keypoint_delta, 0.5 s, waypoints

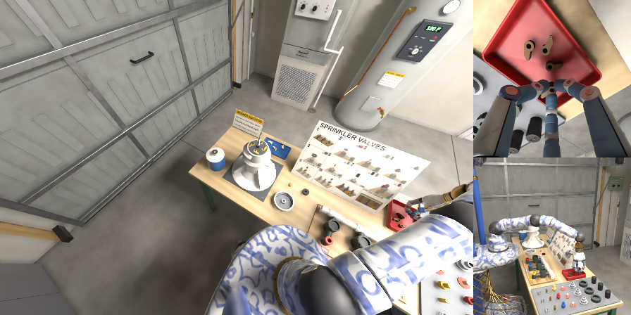R 780 714 194, 0 100 0, 30 0 96, 10, tips 0 -13 146, 11 6 147, -12 6 146. Base. Camera 1483, 0 82 57, 100 0 0

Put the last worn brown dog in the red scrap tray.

R499528500502500505499500496t500499500i501500500m499500500 B500500500
